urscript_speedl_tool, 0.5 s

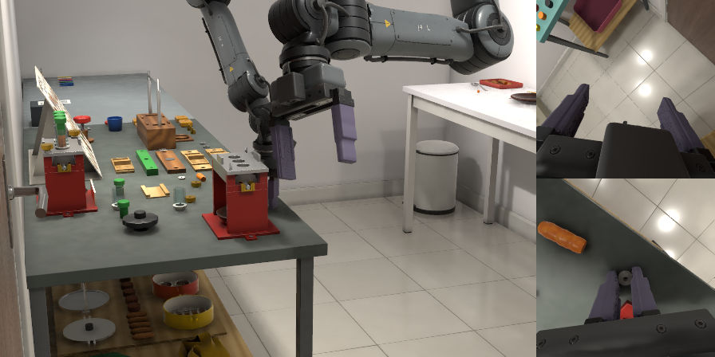R -4 580 1858, 0 100 0, 88 0 -48, 19. L 62 266 1030, 9 88 -46, -72 37 58, 94. Base. Camera 593, 0 27 96, 100 0 0

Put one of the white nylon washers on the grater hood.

speedl(in_tool([0.000, 0.000, -0.046, 0.00, 0.00, -0.05]), a=5) # right
rq_move(255) # right
speedl(in_tool([0.000, 0.000, 0.000, 0.00, 0.00, 0.00]), a=5) # left
rq_move(0) # left
set_base([0.000, 0.000, 0.000])
